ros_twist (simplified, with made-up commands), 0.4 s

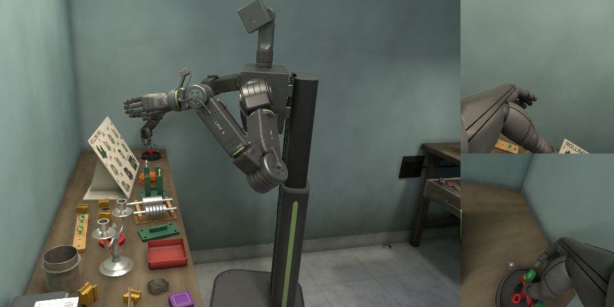R 621 -341 81, -8 21 -98, 76 -62 -19, 17, tips 12 19 105, 13 60 106, 5 36 62, -8 34 55, -18 34 49. L 421 360 443, 63 -71 -31, -75 -67 1, 81, tips 13 10 103, 18 -89 104, 3 -90 105, -11 -90 102, -24 -88 86. Base. Camera 79 1469 689, 6 -94 -33, -100 -7 5

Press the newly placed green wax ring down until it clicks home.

right_twist: {linear: {x: -0.005, y: 0.006, z: 0.019}, angular: {x: -0.27, y: -0.22, z: 0.00}}
right_gripper: {position: 0.017}
right_thumb: {thumb_x: 0.000, thumb_y: 0.000, thumb_z: 0.000}
right_index: {index_x: 0.000, index_y: 0.000, index_z: 0.000}
right_middle: {middle_x: 0.000, middle_y: 0.000, middle_z: 0.000}
right_ring: {ring_x: 0.000, ring_y: 0.000, ring_z: 0.000}
right_little: {little_x: 0.002, little_y: -0.003, little_z: 0.004}
left_twist: {linear: {x: 0.000, y: 0.000, z: 0.000}, angular: {x: 0.00, y: 0.00, z: 0.00}}
left_gripper: {position: 0.081}
left_thumb: {thumb_x: 0.000, thumb_y: 0.000, thumb_z: 0.000}
left_index: {index_x: 0.000, index_y: 0.000, index_z: 0.000}
left_middle: {middle_x: 0.000, middle_y: 0.000, middle_z: 0.000}
left_ring: {ring_x: 0.000, ring_y: 0.000, ring_z: 0.000}
left_little: {little_x: 0.000, little_y: 0.000, little_z: 0.000}
cmd_vel: {linear: {x: 0.000, y: 0.000}, angular: {z: 0.000}}
